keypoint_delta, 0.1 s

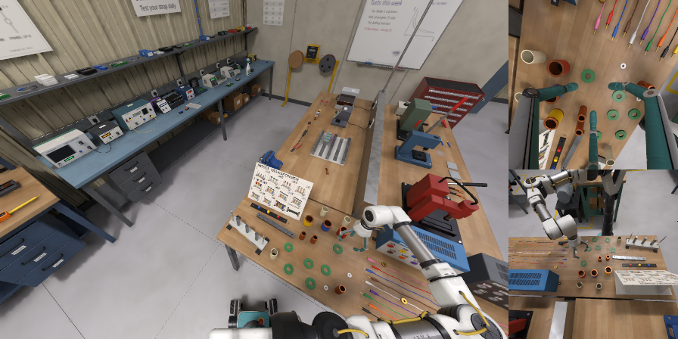R 512 945 349, 0 100 0, -63 0 -78, 70, tips 0 -41 200, 36 21 200, -36 21 200. Base. Camera 1136, 0 73 68, 100 1 0

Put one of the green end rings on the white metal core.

R463518487504501504498501497t500500500i500500500m500500500
